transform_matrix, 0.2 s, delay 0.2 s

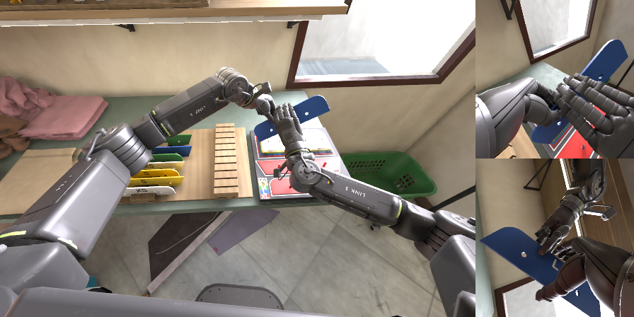R 596 -109 202, 93 -19 -31, 36 58 73, 72, tips 13 -3 104, 18 82 105, 3 81 105, -11 82 102, -23 81 89. L 608 -75 194, -23 -53 -82, -95 29 8, 0, tips 13 -33 104, 20 -45 105, 6 -44 105, -9 -36 47, -18 -35 43. Base. Head 4 51. Camera 131 5 582, 63 5 -78, 8 -100 0
right matrix: -0.036 0.362 0.932 0.596 0.791 0.581 -0.195 -0.109 -0.611 0.730 -0.307 0.202; gripper: 0.072; thumb: 0.013 -0.003 0.104; index: 0.018 0.082 0.105; middle: 0.003 0.081 0.105; ring: -0.011 0.082 0.102; little: -0.023 0.081 0.089
left matrix: -0.190 -0.954 -0.231 0.608 -0.800 0.287 -0.527 -0.075 0.569 0.085 -0.818 0.194; gripper: 0.000; thumb: 0.013 -0.033 0.104; index: 0.020 -0.045 0.105; middle: 0.006 -0.044 0.105; ring: -0.009 -0.036 0.047; little: -0.018 -0.035 0.043
base: 0.000 0.000 0.000
head: 0.076 0.890

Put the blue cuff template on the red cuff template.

right matrix: -0.036 0.362 0.932 0.596 0.790 0.581 -0.195 -0.109 -0.612 0.729 -0.307 0.202; gripper: 0.055; thumb: 0.013 0.008 0.104; index: 0.018 0.071 0.105; middle: 0.003 0.070 0.105; ring: -0.011 0.071 0.102; little: -0.023 0.076 0.091
left matrix: -0.190 -0.954 -0.231 0.608 -0.800 0.287 -0.527 -0.075 0.570 0.085 -0.818 0.194; thumb: 0.013 -0.051 0.096; index: 0.018 -0.035 0.101; middle: 0.004 -0.034 0.100; ring: -0.009 -0.036 0.046
head: 0.078 0.890
